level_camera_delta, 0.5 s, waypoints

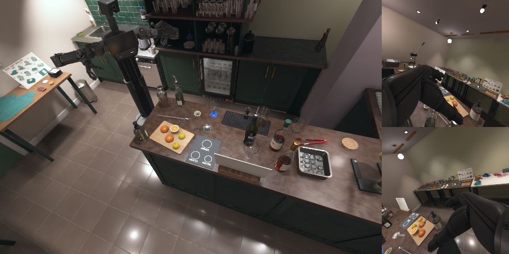R -742 701 1100, 84 49 -21, -23 -1 -97, 81, tips 13 -10 103, 18 89 104, 3 90 105, -11 90 102, -24 88 86. L -322 656 1357, -44 46 -77, -73 31 61, 81, tips 13 10 103, 18 -89 104, 3 -90 105, -11 -90 102, -24 -88 86. Base. Camera 1141, -8 79 61, 99 10 0

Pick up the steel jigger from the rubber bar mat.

R503500501500500500500t500500500i500500500m500500500r500500500l500500500 L503501501500500500500 B514635426
